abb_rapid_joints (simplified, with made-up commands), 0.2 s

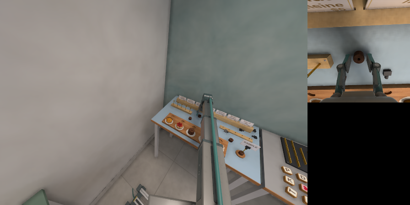R joints 14 88 185 185 0 -88 17, 855 -200 25, 0 0 -100, -51 -86 0, 43. Torso joints 652. Base. Camera 40 181 795, 78 10 -62, 13 -99 0
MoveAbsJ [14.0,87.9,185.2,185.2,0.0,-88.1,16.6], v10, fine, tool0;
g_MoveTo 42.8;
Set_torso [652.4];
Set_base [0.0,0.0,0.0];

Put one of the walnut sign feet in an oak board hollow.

g_MoveTo 21.5;
Set_base [-0.1,-0.1,0.0];
